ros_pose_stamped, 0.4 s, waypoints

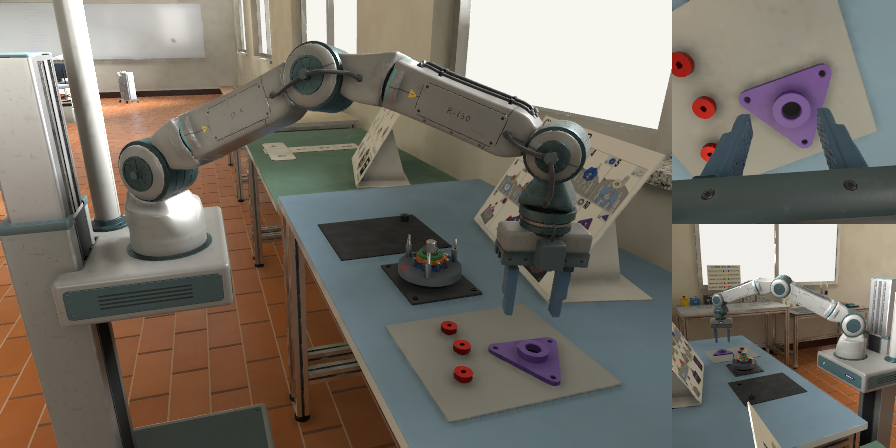R 575 -451 83, 0 0 -100, 94 -34 0, 54. Base. Camera 150 -956 441, 24 90 -36, 96 -26 -1
pose: {position: {x: 0.5746, y: -0.4507, z: 0.0834}, orientation: {x: -0.820, y: -0.573, z: 0.000, w: 0.003}}
gripper: {position: 0.0537}
base: {forward: 0.0000, left: 0.0000, turn_left: 0.000}

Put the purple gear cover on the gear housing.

pose: {position: {x: 0.5767, y: -0.4668, z: 0.0712}, orientation: {x: -0.820, y: -0.573, z: 0.000, w: 0.000}}
base: {forward: 0.0002, left: 0.0000, turn_left: 0.001}
